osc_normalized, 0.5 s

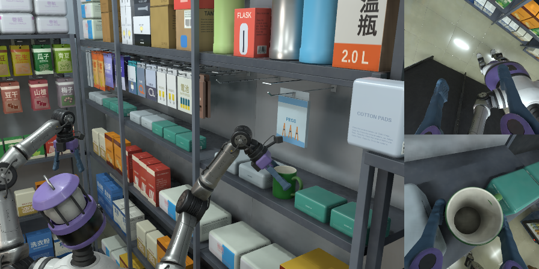R 351 -605 1560, 6 -72 -69, -100 -9 0, 100. L 409 260 1508, 0 0 -100, 0 -100 0, 100. Camera -915 -602 2073, 94 21 -27, 22 -98 0

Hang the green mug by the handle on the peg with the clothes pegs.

[-0.001, 0.000, 0.002, 0.006, -0.001, 0.000, -0.51, 0.000, 0.000, 0.000, 0.000, 0.000, 0.000, -1.00]
